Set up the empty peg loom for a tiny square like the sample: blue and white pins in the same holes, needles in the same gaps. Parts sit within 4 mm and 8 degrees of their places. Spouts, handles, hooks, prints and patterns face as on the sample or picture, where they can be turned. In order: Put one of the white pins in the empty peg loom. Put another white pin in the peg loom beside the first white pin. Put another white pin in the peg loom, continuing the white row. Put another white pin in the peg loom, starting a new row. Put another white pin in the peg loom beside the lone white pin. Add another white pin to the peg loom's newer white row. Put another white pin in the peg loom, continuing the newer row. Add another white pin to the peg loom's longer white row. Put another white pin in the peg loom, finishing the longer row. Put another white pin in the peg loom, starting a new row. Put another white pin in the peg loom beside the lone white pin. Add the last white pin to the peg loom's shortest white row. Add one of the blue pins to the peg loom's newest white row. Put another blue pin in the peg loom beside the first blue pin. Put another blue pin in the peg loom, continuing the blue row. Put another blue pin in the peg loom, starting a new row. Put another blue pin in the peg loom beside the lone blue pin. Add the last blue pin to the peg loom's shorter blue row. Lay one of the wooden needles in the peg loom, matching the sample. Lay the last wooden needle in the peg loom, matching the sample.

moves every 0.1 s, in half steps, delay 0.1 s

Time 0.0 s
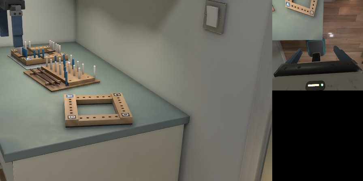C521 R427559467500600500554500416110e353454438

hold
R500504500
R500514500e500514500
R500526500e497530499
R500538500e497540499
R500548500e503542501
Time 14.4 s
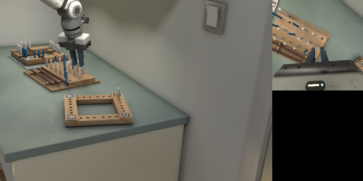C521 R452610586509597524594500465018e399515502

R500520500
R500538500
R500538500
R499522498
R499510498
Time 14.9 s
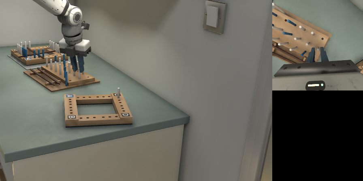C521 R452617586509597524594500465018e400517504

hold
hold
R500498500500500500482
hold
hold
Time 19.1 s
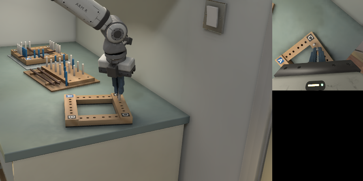C521 R494617532510597524594500465006e419514478

R498520501
R498516501
R500510500
R500506500499500503512
hold
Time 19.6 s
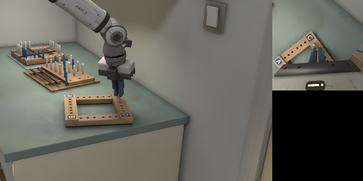C521 R494618532510596525594500465006e419514479

R498504501
hold
hold
hold
R500494500
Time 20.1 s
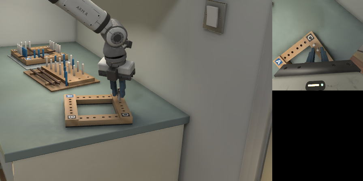C521 R494619532509597524594500465018e419514479

R500472500
R498448504
R486446523502498499500
R474458548503496498500
R461478573504496500500
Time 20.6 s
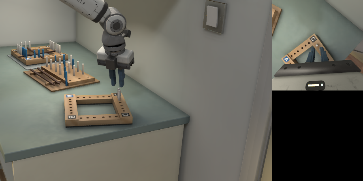C521 R491608537509596526594500466018e415511479

R452490591506494498500
R447498599508494497500
R444498598508494497500
R446498597507494500500
R446498597507494500500
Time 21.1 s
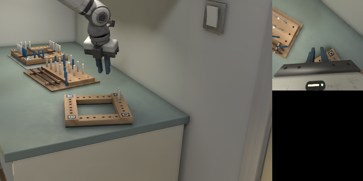C521 R478607560509595531596500471018e410511486

R446500597508494497500
R446500597508494497500
R446500597509492499500
R446500597509492499500
R446498597508494497500
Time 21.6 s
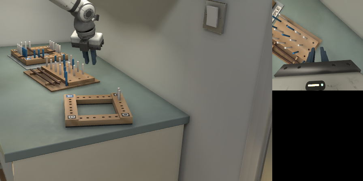C521 R463607587508592538597501477018e405515498

R446498597508494497500
R446498597508494497500
R448498596507494500500
R446498597507494500500
R447500594508494497500
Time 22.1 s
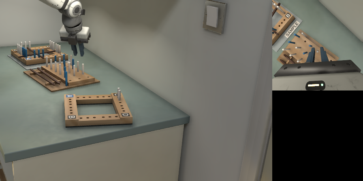C521 R448606613507589544598501482018e400523510

R448502589508494497500
R454504580506494498500
R470512557504496500500
R483514532504498500500
R492510513
